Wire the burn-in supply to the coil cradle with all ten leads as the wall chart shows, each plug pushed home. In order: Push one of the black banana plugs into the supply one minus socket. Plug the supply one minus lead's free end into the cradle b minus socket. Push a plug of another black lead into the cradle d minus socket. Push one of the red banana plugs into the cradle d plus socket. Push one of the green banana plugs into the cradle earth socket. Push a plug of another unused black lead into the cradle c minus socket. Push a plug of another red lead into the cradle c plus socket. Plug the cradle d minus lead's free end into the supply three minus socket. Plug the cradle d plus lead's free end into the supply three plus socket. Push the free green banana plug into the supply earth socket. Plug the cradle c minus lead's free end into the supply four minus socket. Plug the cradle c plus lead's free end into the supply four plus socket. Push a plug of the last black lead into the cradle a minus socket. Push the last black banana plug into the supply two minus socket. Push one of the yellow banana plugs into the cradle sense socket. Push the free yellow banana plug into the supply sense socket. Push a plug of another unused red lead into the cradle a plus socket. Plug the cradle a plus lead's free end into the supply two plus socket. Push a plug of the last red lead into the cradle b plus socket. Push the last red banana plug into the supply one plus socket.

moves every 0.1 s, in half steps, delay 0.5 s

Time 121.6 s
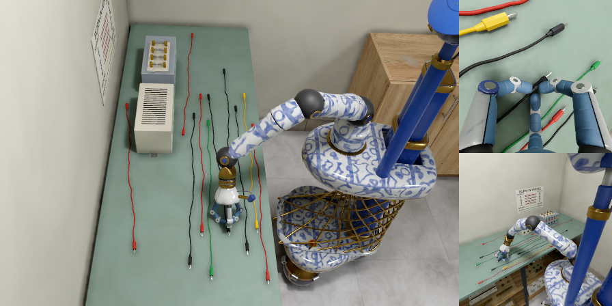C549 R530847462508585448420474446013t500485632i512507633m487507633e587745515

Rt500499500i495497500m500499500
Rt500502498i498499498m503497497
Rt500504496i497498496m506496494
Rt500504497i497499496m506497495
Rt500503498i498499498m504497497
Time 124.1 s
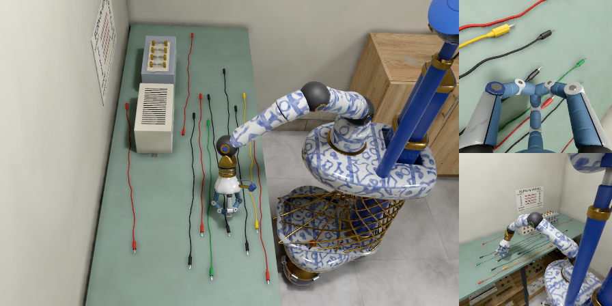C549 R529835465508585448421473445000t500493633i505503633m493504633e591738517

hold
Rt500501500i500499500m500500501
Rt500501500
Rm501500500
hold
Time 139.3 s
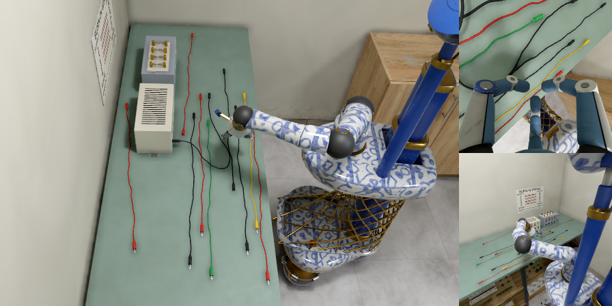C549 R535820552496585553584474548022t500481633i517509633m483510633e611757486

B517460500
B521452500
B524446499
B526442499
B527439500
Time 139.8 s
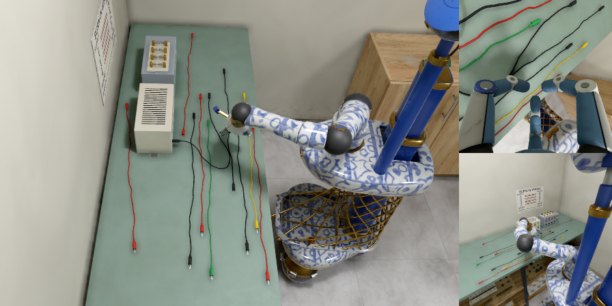C549 R533820557496585553584474548022t500481633i517509633m483510633e610757490

B527439500
B526441499
B524446499
B521452500
B518460500
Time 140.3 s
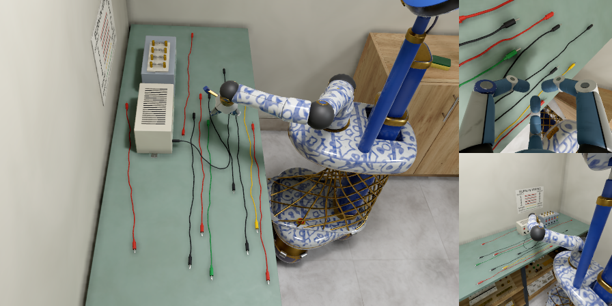C549 R522820585496585553584474548022t500481633i517509633m483510633e599757516

B514469500
B509480500
B504491500
hold
hold
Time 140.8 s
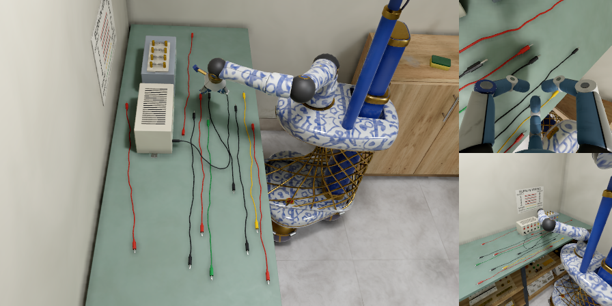C549 R510820615496585553584474548022t500481633i517509633m483510633e587757547

hold
R500516500
R501534497
R500552496
R498562497
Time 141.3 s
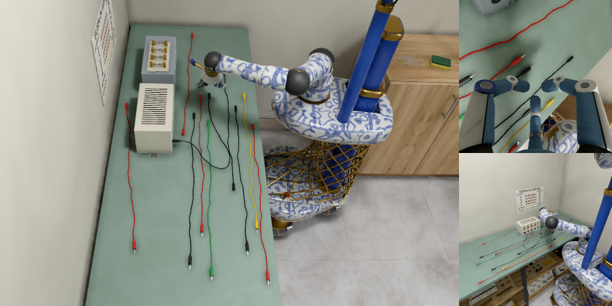C549 R507820622496585553584474548022t500481633i517509633m483510633e583757556

R498556497
R499542498
R502522499
hold
hold
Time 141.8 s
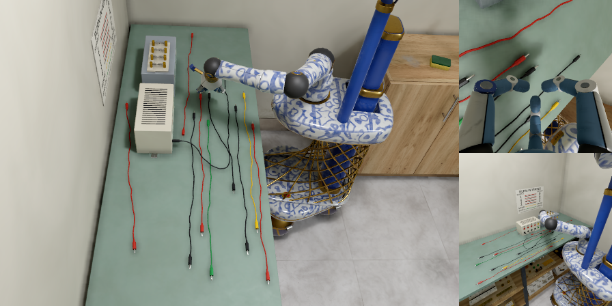C549 R507829621496585553584473548022t500481633i517509633m483510633e583760555

hold
R501520513t500502500i498499500m502499500
R502540527499502498500t500502499i497498498m503498498
R501544529t500502500i498499500m502499500
R503538524t500501499i499499499m501499499
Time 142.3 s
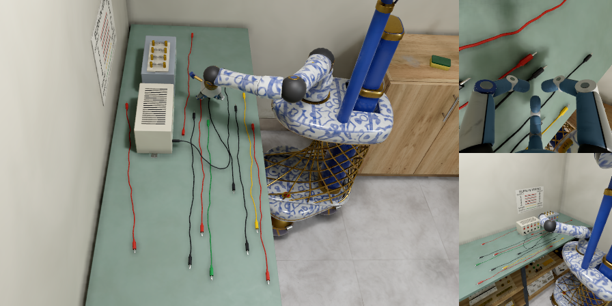C549 R507836621496585553584474548022t500481633i517509633m483510633e581765554

R503532517t500502498i497498498m503498498
R500526512t500499500i500500501m500500501
R499514505t500501500i498499499m502499499
Rt500501501i497499499m503499499
Rt500502500i496498498
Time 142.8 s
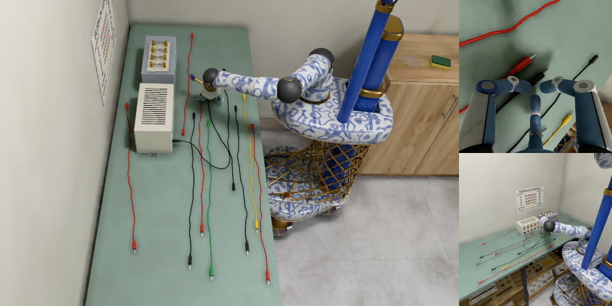C549 R507844626498585553584473547018t500483632i514508632m485508632e578767556

R501506502500500500500m502498499
Rt500502500m502499500
Rm501499500
R503506501i499499501
hold
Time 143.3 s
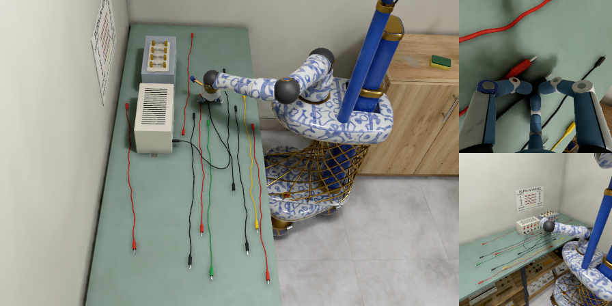C549 R507847627497585552584474548012t500485631i512507631m488507631e576769556

hold
R503504501t500502499
R501500502
R501492502
R502480499e505498497
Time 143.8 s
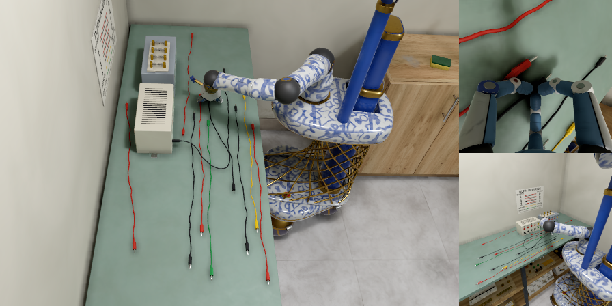C549 R507848628496585552584475548009t500486631i511506630m490506630e576769556

R501462495t500502500i497498499m502499499
R501450490t500501500i499499500m501499500
R499444487i499500500
R501444486t500501500i499500500m501499500
R502464492
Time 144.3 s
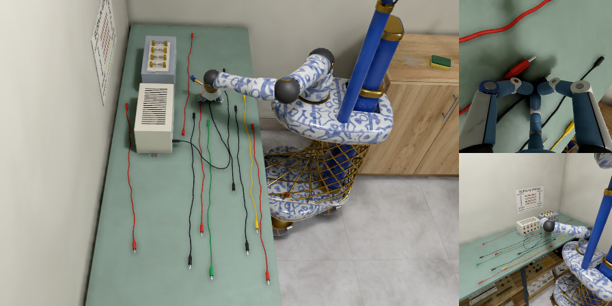C549 R507846628497585552584474547008t500487631i510506631m490506630e576768556

R501488497m502499499
Rm501499499
Rt500502499m502499499
R499498503500498500500
R495496508502484499500
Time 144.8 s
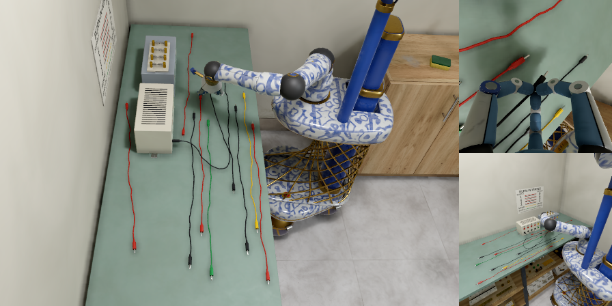C549 R508833625496585552584474548006t500488631i509505630m491506631e580763556

R492494514503470501500i499499500m502498499
R491492517504462502500t500502499i498499499m503497498
R491490517504460502500t500503499
R492492519505462501500t500503498i497498498m504496496
R491492520505462501500i498499499m504496497
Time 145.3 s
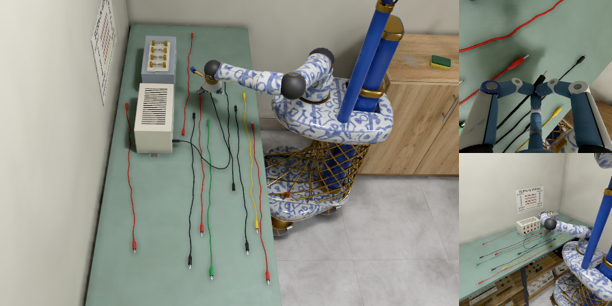C549 R507832625495585553582473551005t500489631i508505630m491506631e581761556

R490494518504462502500t500503498i498499499m504497497
R491494520504462502500t500504498m505497497
R491494520504462502500i498498499m505496496
R491496520502460503500t500505498i497498499m506496496
R491498520502460503500t500504498i498499499
